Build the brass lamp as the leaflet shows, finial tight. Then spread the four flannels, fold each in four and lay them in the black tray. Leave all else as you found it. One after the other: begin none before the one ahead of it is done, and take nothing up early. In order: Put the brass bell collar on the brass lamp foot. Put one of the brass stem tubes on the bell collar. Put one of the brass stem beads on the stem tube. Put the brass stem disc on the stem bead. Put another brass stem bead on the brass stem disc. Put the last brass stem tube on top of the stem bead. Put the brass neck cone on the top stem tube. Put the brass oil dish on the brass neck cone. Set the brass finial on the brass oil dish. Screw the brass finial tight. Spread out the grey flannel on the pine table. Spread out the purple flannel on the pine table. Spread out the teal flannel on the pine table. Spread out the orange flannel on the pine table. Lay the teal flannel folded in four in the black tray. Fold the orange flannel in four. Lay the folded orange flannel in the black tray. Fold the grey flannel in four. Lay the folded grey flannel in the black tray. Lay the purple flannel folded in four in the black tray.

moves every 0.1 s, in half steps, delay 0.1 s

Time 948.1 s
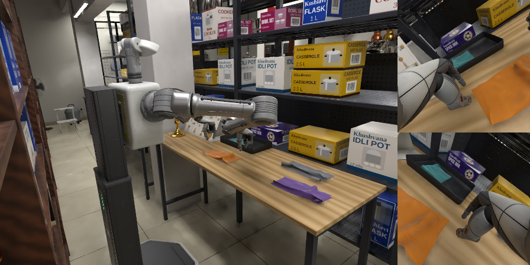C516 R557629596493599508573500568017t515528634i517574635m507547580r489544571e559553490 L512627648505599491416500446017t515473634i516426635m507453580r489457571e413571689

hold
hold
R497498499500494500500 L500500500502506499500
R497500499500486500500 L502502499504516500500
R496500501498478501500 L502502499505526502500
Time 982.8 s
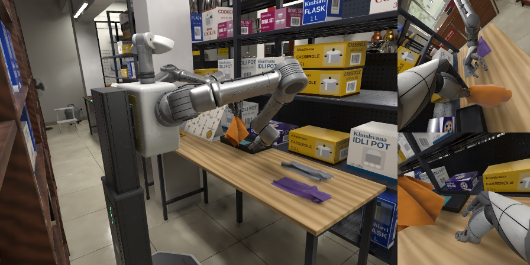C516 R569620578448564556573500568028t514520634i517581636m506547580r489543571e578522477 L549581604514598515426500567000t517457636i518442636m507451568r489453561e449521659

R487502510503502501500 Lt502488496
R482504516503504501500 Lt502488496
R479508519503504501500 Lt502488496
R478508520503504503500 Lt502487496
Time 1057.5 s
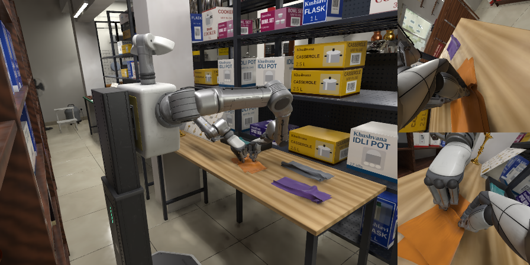C516 R571642586484598493449498586000t518548634i518563635m507548568r489547560e575540504 L553642583531594516446503584000t517456635i517440635m507451568r489453560e464565652

R498474505t503527487 L502474493502500499500t502484494e513470499
R498474505501502497500t503527487 L502474493t502483494e510480498
R495476504501502497500t503527487 L502476493t502483494
R496474506t503527487 L502474493502500499500t502483494
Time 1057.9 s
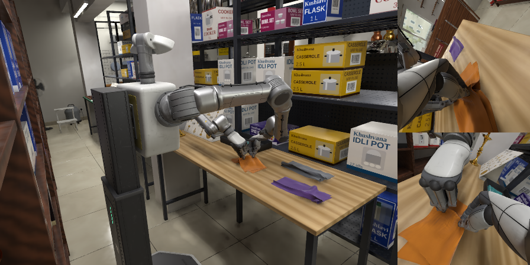C516 R570637587486599493450499586000t518548634i518563635m507548568r489547560e575535504 L554637582531594517446503584000t517456635i517440635m507451567r489453560e466560652

R498474505499502498500t503527487 L501476491t502483494
R497476503499502496500t503527487 L502478493t502483494
R496482501t503527487 L502480495502500499500t502483494
R496488501t503527487 L500486496t502483494
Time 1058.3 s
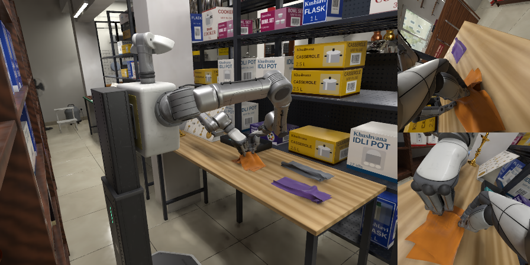C516 R570632588487599493451500587000t518548634i518563635m507548568r489547560e574530504 L555632581531593518446502584000t517456635i517440635m507451567r489453560e467557652

R498494501502500499500t503527487 Lt502483494
Rt503527487 Lt502483494
R499498498t503527487 Lt502483494
Rt503527487 Lt502483494
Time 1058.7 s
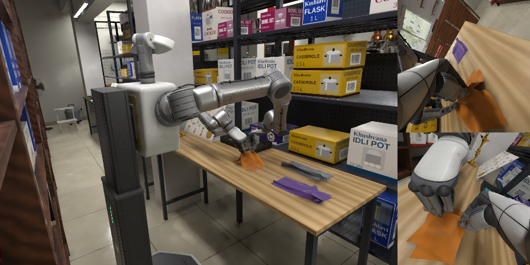C516 R570631588488599493451500587000t518548634i518563635m507548568r489547560e574530504 L555631581531593518446502584000t517456635i517440635m507451567r489453560e468556652

Rt503527487 Lt502483494
Rt503527487 Lt502483494
R497502499t503527487 L497502499t502483494
R499506498t503527487 L496508500t502483494
R499508498t503527487 L496514501t502483494
R497512499t503527487 L496516501t502483494
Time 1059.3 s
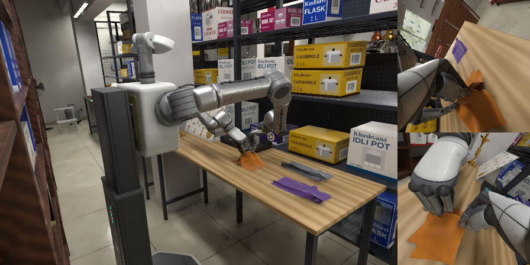C516 R570632588488599493451500587000t518548634i518563635m507548568r489547560e574531504 L554633581531593518446502584000t517456635i517440635m507451567r489453560e467558652

R497514499t503527487 L494516502t502483494
R497514499t503527487 L495518504t502483494
R497514499t503527487 L495520504t502483494
R497514499t503527487 L494518502t502483494
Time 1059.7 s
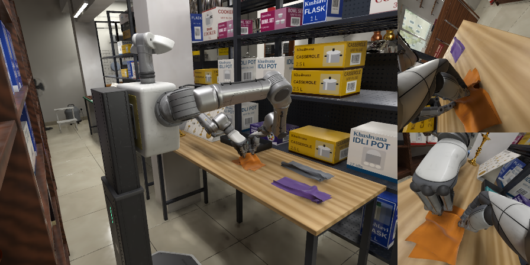C516 R570635588488599493451500587000t518548634i518563635m507548568r489547560e574534505 L554637582531593518446502584000t517456635i517440635m507451567r489453560e466561652

R497510499t503527487 L496514501t502483494
R499506496t503527487 L498510501t502483494
R499502496t503527487 L497504499t502483494
R499500498t503527487 Lt502483494
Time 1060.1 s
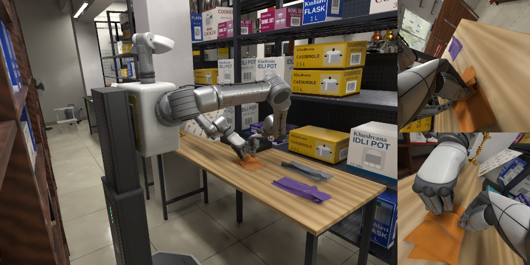C516 R570638588488599493451500587000t518548634i518563635m507548568r489547560e574535505 L553640582531593518446502584000t517456635i517440635m507451567r489453560e465563651

Rt503527487 Lt502483494
Rt503527487 Lt502483494
Rt503527487 Lt502484494
Rt502517492i503480492m500500502r500499502 Lt501491496i501507497m500500502r500501502
R499498496t499496498i500497497m500497505r500499505 Lt499505499i500495500m500501505r500503506
Rt497480500i498510500m500499510r500497509 L499498498t497516499i499486500m500503509r500502507
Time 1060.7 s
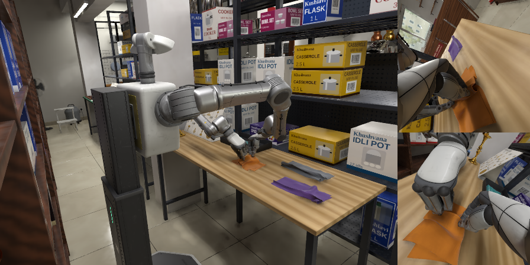C516 R570638588488599493451500587000t518548634i519563635m507548569r489546561e574536505 L553640582531593518446502584000t517456635i517440635m507451568r489454561e465563651

Rt496477500i497514500m500499506r500499507 Lt497519500i499483501m500501509r500501506
Rt497480501m500500504r500499505 Li499488500r500501506
Rt499492500i499505500m500500502r500499503 Lt499506500m500499504
Rm500500502
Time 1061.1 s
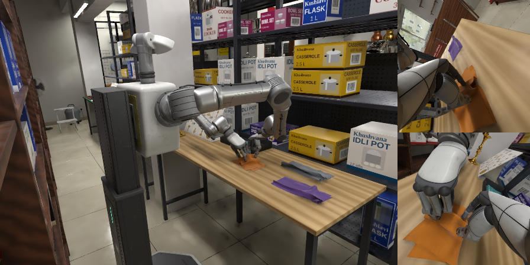C516 R570638588488599493451500587020t514525634i516576635m507546577r489545570e574535505 L553640582531593518446502584020t514474634i517424635m507453578r489456570e465563651

Rt500501500m500500502
Rm500500502
Rm500501502
hold
R499498498 L499498496
R500498496 L500496496
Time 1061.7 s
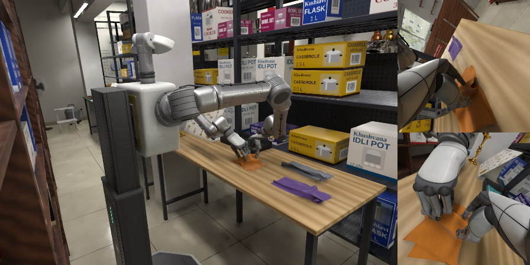C516 R570638588488599493451500587020t514526634i516576635m507547580r489543571e574535505 L553640582531593518446502584020t514475634i517424635m507453580r489457571e465563651

hold
hold
R499498496 L499496496
hold
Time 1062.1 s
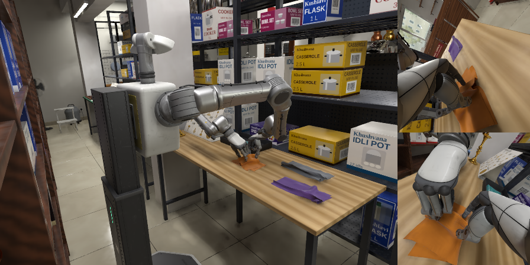C516 R570638588488599493451500587020t514526634i516576635m507547580r489543571e574535504 L554639582531593518446502584020t514475634i517424635m507453580r489457571e466563651

R499498498
R499498498 L499498498
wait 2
R501488497 L499492496
R502478495501500497500 L500482496501500502500
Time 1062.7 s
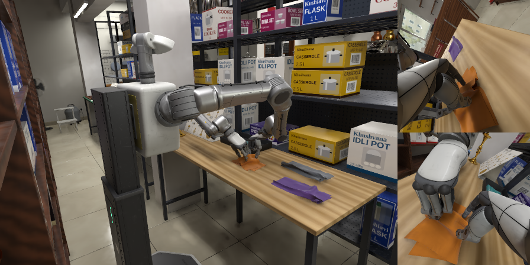C516 R571637587488599493451500587020t514526634i516576635m507547580r489543571e574535504 L554639581531593518446502584020t514475634i517424635m507453580r489457571e466563651

R503466492502500495500 L500470494503500501500
R507460486502500495500 L501464491
R515466479503500497500 L501464487501500502500
R519480473503498497500 L504470483
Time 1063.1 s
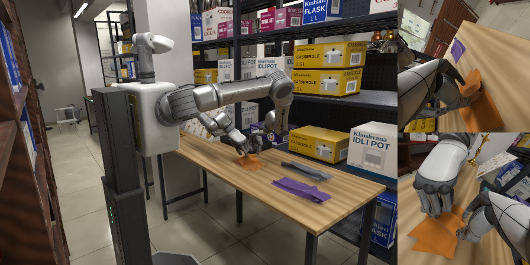C516 R573630585491599495451500587020t514526634i516576635m507547580r489543571e575528499 L554632580530593519446501584020t514475634i517424635m507453580r489457571e468557651

R525488466503498497500 L509478475503500503500
R528492461 L513484469
R527494459504500499500 L514490464501500504500
R526496462503498497500 L512492465501500504500
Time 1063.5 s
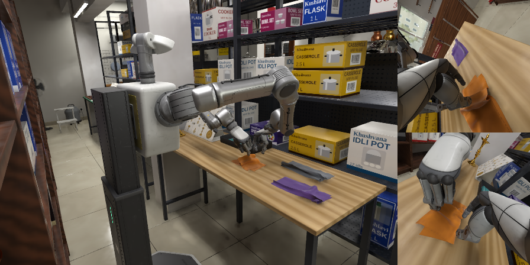C516 R579628577493600498450498587020t514526634i516576635m507547580r489543571e577527492 L557629574528594520446498584020t514475634i517424635m507453580r489457571e475554648

R522496468503498497500 L510494470
R515496477 L507496480
L503498490
R499498498
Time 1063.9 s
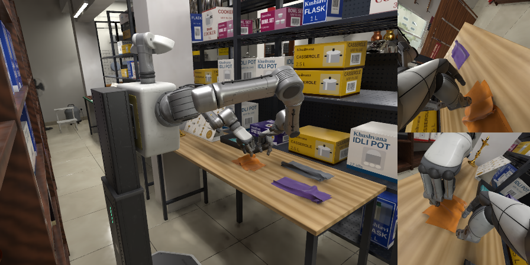C516 R583628572494600499449498586020t514526634i516576635m507547580r489543571e578527487 L559628569527594521446497584020t514475634i517424635m507453580r489457571e479554645

hold
hold
R497498499
L497498499501500502500
hold
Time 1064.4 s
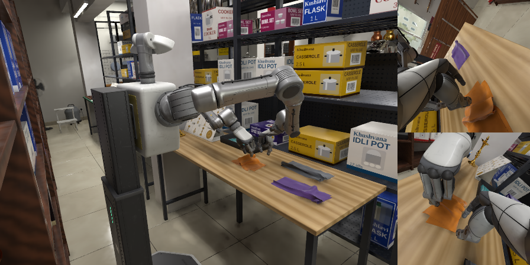C516 R583628572494600499449498586020t514526634i516576635m507547580r489543571e578527487 L559628569527594521446497584020t514475634i517424635m507453580r489457571e479554644

R496498500
hold
hold
hold
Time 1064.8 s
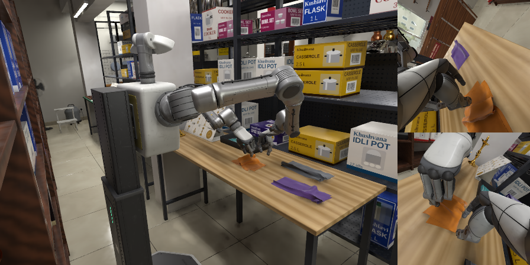C516 R583628572494600499449498586020t514526634i516576635m507547580r489543571e578527487 L559628569526594521446496584020t514475634i517424635m507453580r489457571e479553644

R491498510t500501500i500498500 L491498510501500497500
R484496524t500505499i500496499 L484498519
R474496538t500501500i500500501 L478496530499500498500
R470496549501500497500t500501500i500499500 L472496539499500498500e465486527
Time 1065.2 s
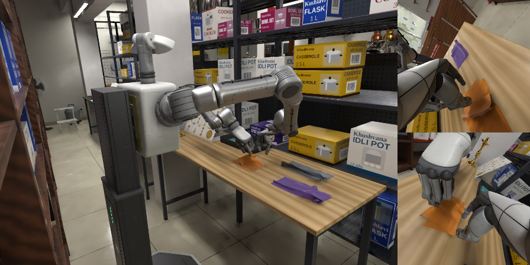C516 R580628577494600499449498586016t515528633i516574635m507547580r489543571e577527491 L557628573528594522446497584020t514475634i517424635m507453580r489457571e475553647

R467494552t500508498i501491498m500500498r500500498 L469498540499500498500
R467494552t500499501i500499500m499500500r500500501 L469496540499500496500
R469496551t500503500i500497500r499500500 L468496538
R470498550t499495501i499505501m500500501r500500501 L469498540499500498500
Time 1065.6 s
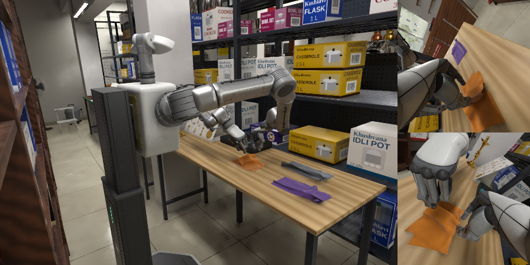C516 R573627589495600499449498586014t515530634i517572635m506547580r489543571e575528500 L550627582530593521446499584020t514475634i517424635m507453580r489457571e465552654

R471508546501500497500m500500501 L470498538501500497500
R475520540503500497500 L470500538501500497500
R479532534 L466502535501500497500
R482542531503500497500 L466502533503500497500
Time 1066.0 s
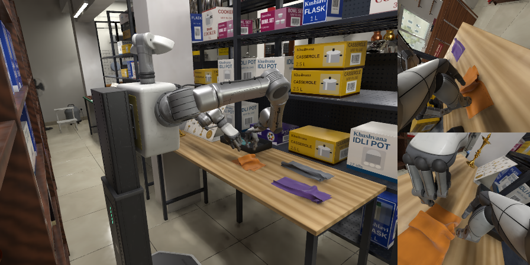C516 R568632598496600500449498586017t515527634i516574635m507547580r489543571e573532508 L544627591532592521446500584020t514475634i517424635m507453580r489457571e455551658

R482548531 L462504530502500495500
R483546528 L462504528502500495500
R487536522503502497500 L468504523
R491524514 L478504515502500499500
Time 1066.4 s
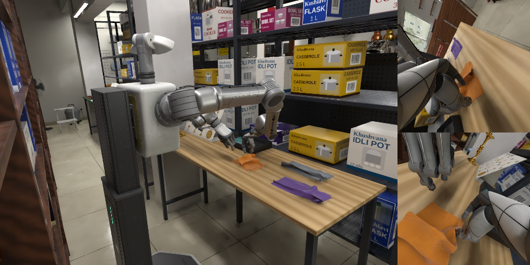C516 R565641605498600501449498586017t515527634i516574635m507547580r489543571e570541514 L536628597535591522446500584020t514475634i517424635m507453580r489457571e444552662

R493512505 L489502504
L497498499502500499500
hold
hold
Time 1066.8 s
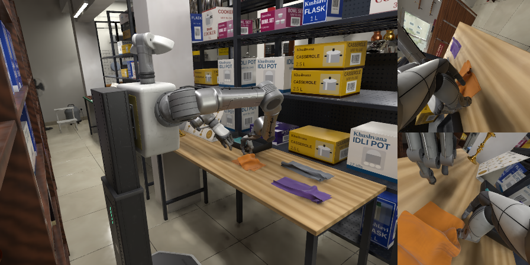C516 R564643606499600502449498586017t515527634i516574635m507547580r489543571e570543515 L535629598536591523446500584020t514475634i517424635m507453580r489457571e442553662

hold
hold
R500498496
L500498496
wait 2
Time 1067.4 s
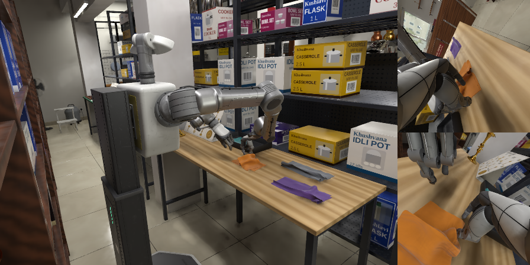C516 R565643606499600502449498586017t515527634i516574635m507547580r489543571e570543515 L535629598535591523446500584020t514475634i517424635m507453580r489457571e443553662

hold
R499500498
R501506497497500499500
R502512499
R503512501497500497500
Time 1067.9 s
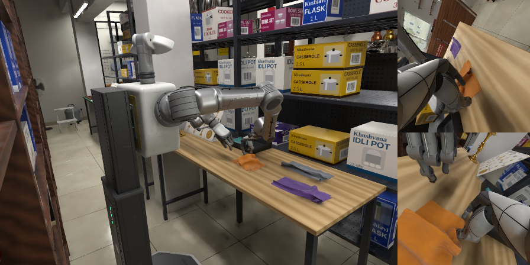C516 R565645606499600500449499586017t515527634i516574635m507547580r489543571e569544516 L535629598535591523446500584020t514475634i517424635m507453580r489457571e443553662

R500512500
R499508498
hold
hold
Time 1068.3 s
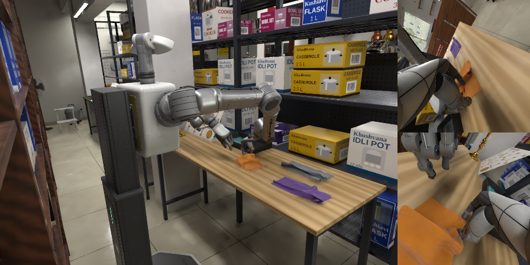C516 R565646606500600499449501586017t515527634i516574635m507547580r489543571e568545518 L535628598536591523446500584020t514475634i517424635m507453580r489457571e443553662

Rt500503500i500498500m500500499
Rt501508499i501494499m500500497r500500497
R500504496t501511498i502490498m500500496
R502504493t501519495i502483495r500500497
R503502490t502522493i503480493m500500497r500500497
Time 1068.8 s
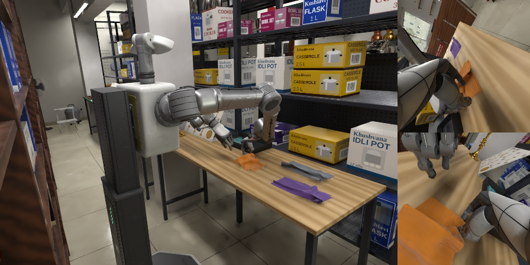C516 R566647606501600499449501586003t516537632i518564633m507547577r489543568e568545517 L535629598535591523446500584020t514475634i517424635m507453580r489457571e443553662

R503502490t501518494i502484494m500500497r500500497
R503500490t501514495m500500497r500500497
R503500490t500514495i501489496m500500497r500501497
R503500490t501515495i502488496m500500497r500501497
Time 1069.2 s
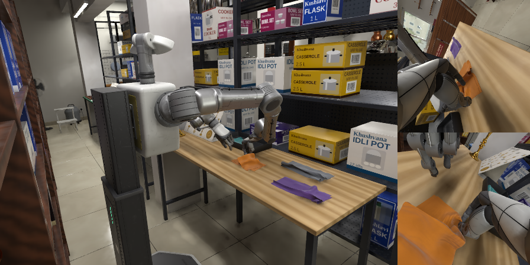C516 R566647605500600499449501586000t518543631i518558631m507547573r489544564e569545516 L535629598535591523446500584020t514475634i517424635m507453580r489457571e443553662

R503500490t501515494i502487495m500500497r500501497
R503500490t501516494m500500497
Rt501516494i503486495m500500497r500501498
Rt501517494m500501498
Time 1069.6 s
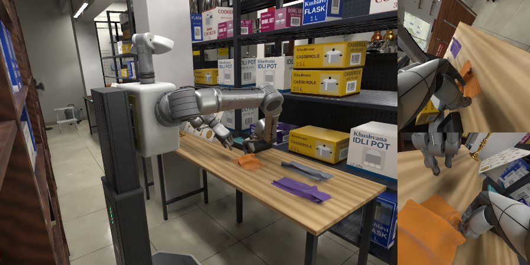C516 R567647603500600499449501586000t518543632i518558632m507547569r489545561e570545515 L535629598535591523446500584020t514475634i517424635m507453580r489457571e443553662

Rt501517493i502485494m500501498r500502499
Rt501518493i501484493
Rt501518492
Rt501518492
R499500496t501518492i503484493
R499492496t501518492
